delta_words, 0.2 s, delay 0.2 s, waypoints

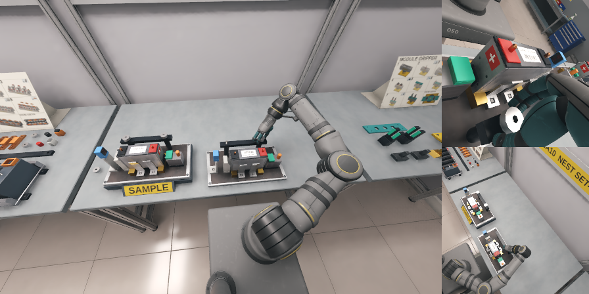R 186 518 440, -2 100 1, -80 -1 -60, 38, tips 13 14 104, 18 65 106, 4 65 105. Base. Head -6 53. Camera 633, 0 80 61, 100 0 0

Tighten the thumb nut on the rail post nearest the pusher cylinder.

R right 1 up 2 ccw 30 tipright 1 open 1t500499500m500500500 B500499500 E501500
